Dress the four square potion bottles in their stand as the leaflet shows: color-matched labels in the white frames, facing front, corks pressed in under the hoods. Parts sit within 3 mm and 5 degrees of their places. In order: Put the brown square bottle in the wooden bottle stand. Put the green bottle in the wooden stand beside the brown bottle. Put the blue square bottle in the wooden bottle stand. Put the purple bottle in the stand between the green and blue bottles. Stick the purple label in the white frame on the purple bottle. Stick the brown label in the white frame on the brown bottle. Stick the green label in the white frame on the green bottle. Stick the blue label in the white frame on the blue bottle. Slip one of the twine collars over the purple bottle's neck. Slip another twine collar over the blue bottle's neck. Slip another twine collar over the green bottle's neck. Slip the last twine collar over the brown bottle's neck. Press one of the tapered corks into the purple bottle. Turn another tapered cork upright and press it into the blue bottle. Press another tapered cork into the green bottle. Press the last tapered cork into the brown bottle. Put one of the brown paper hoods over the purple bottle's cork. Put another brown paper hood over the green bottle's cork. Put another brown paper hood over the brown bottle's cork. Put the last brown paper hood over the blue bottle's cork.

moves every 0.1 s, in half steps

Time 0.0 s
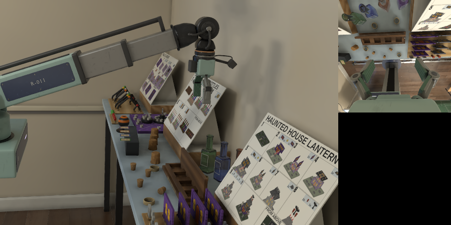C514 R531570582500600500522500402096e507522580

hold
B500497500
B500490500
B500479500
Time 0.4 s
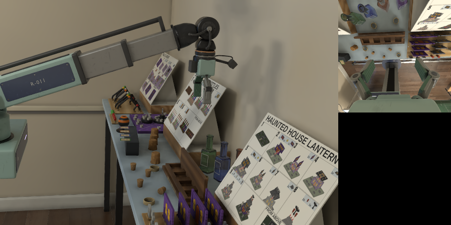C514 R531570580500600500522500402096e508522579

B500468500
B500458500
B500449500
B500441500
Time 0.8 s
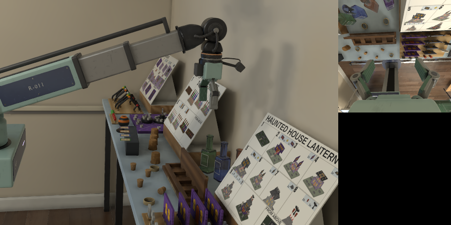C514 R535570562500600500522500402096e511522563

B500436500
B500432500
B500429501
B500428501
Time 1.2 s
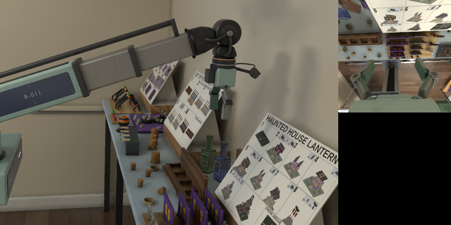C514 R541570535500600500522500402096e517522536

B500429500
B500431500
B500435500
B500441500
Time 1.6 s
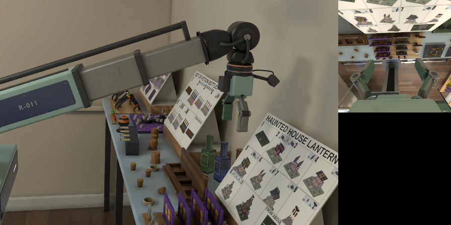C514 R547570507500600500522500402096e523522509

B500449500
B500458500
B500467500
B500477500
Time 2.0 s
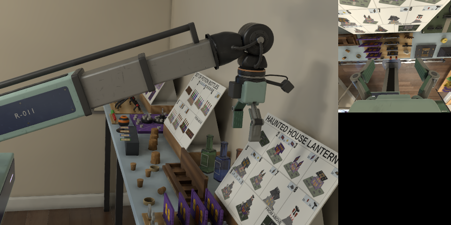C514 R551570491500600500522500402096e527522491

B500488500
hold
hold
hold
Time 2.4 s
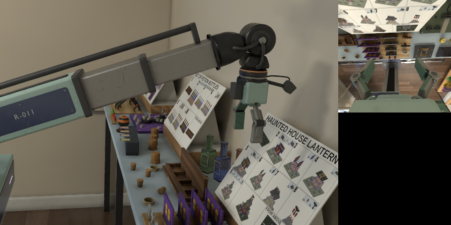C514 R551570490500600500522500402096e528522488

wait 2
R500500503500500500462
R502504518500502500500
R506510541500504500500
R513522581500510497500
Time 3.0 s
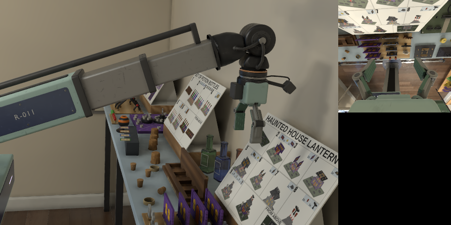C514 R552571492500600500521500402084e528522490

R518530618500514497500
R521536648501518496500
R524538662501518496500
R525542667501518496500
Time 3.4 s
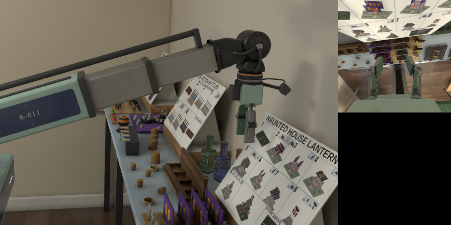C514 R555576513502600500512500401058e530526508

R525542667501518496500
R525542667501520496500
R525542667501520496500
R526542666501520496500
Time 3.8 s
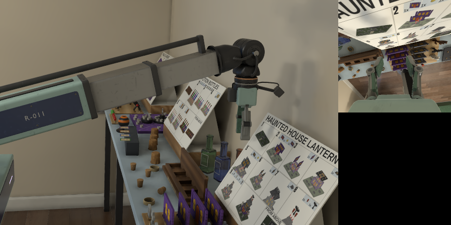C514 R559583541504600499501499400058e534532533

R526544666501518496500
R527546664501518496500
R529548666501518496500
R531552663501518496500
